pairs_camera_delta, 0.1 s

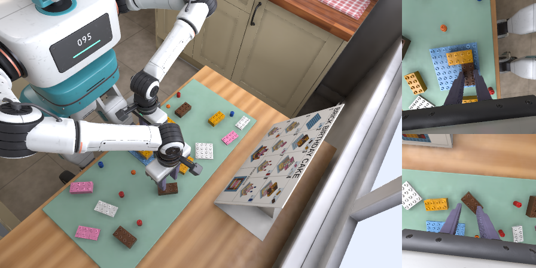R -104 148 854, -12 53 84, -66 59 -46, 40. L -182 6 948, -11 53 84, -78 -57 26, 25. Base. Camera 866, 12 -53 -84

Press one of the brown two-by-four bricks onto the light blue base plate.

R: position x=+0 y=+0 z=+0 | L: position x=+0 y=+0 z=+0 grip=+11 | base forward=+0 left=+0 turn_left=+0.0
